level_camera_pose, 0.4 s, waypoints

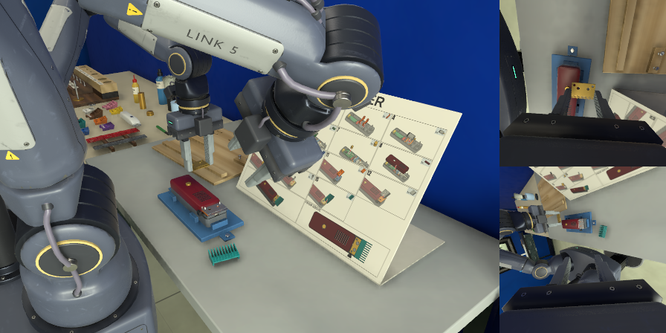R -11 228 482, -40 71 58, 40 71 -58, 46. L -124 376 797, 0 100 0, 80 0 60, 43. Base. Camera 469, -1 44 90, 100 3 0
R497557371460571558540571442046 L469594449500600500580500560043 B500500500

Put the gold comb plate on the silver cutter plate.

R497557370460571558541571442046 L478595426500600500582500558033
